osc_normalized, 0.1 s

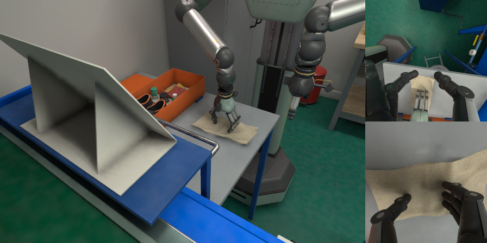R 496 -18 24, 0 1 -100, 0 100 1, 64, tips 0 -41 145, 23 40 147, 0 41 146, -23 41 147. L 483 245 184, 0 -1 -100, 100 9 0, 32, tips 0 26 145, 23 -102 130, 0 -24 147, -23 -103 129. Base. Camera 1274 372 711, -62 -49 -61, -59 80 -5

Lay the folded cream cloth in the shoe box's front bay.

[0.000, 0.000, 0.000, 0.000, 0.000, 0.000, 0.10, 0.000, 0.000, 0.000, 0.000, 0.000, 0.000, 0.000, -0.009, 0.000, 0.000, -0.009, 0.000, 0.000, 0.000, 0.000, 0.000, 0.000, 0.000, 0.49, 0.000, 0.000, 0.000, 0.000, 0.000, 0.000, 0.000, 0.000, 0.000, 0.000, 0.000, 0.000, 0.000, 0.000, 0.000]
